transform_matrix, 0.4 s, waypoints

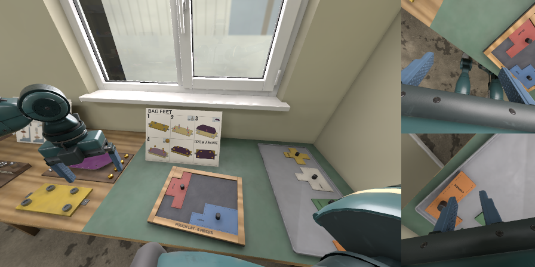R 107 -526 74, -4 4 -100, 79 61 -1, 38. L 437 181 274, 0 0 -100, 0 -100 0, 110. Base. Head -18 36. Camera 112 -27 586, 77 -25 -59, -31 -95 0
right matrix: -0.611 0.790 -0.044 0.107 0.789 0.613 0.044 -0.526 0.062 -0.008 -0.998 0.074; gripper: 0.038
left matrix: 1.000 0.001 0.000 0.437 0.001 -1.000 -0.001 0.181 0.000 0.001 -1.000 0.274; gripper: 0.110
base: 0.000 0.000 0.000
head: -0.316 0.629

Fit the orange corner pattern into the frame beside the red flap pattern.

right matrix: -0.649 0.760 -0.010 0.075 0.760 0.649 -0.001 -0.582 0.006 -0.008 -1.000 0.062
left matrix: 1.000 0.001 -0.001 0.437 0.001 -1.000 -0.001 0.181 -0.001 0.001 -1.000 0.274
